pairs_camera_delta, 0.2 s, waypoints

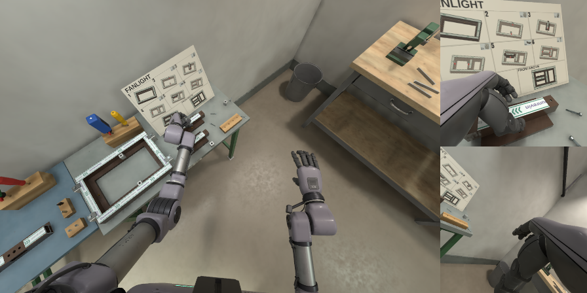R 310 83 663, 10 -28 95, -8 -96 -27, 96, tips 15 -12 123, 26 105 124, 5 106 125, -16 106 122, -40 102 103. L -180 -141 895, 42 -4 91, 66 70 -27, 44, tips 15 -18 124, 23 -76 125, 5 -76 125, -13 -77 122, -34 -77 110. Base. Camera 845, 0 -36 -93

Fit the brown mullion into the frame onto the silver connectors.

L: position x=+1 y=+4 z=+14 rotation rx=+0.1 ry=+0.0 rz=-0.1 grip=+1 thumb thumb_x=+1 thumb_y=+1 thumb_z=+0 index index_x=+0 index_y=+0 index_z=+0 middle middle_x=+0 middle_y=+0 middle_z=+0 ring ring_x=+0 ring_y=+0 ring_z=+0 little little_x=+0 little_y=+0 little_z=+0 | base forward=+0 left=+0 turn_left=+0.0
